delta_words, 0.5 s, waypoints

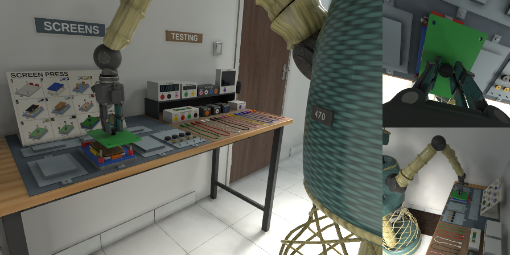R -267 251 818, 0 100 0, 75 0 66, 30. Base. Camera 349, 1 29 96, 100 -3 0

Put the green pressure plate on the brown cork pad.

R left 10 near 8 tipaway 0 close 30 B500500500
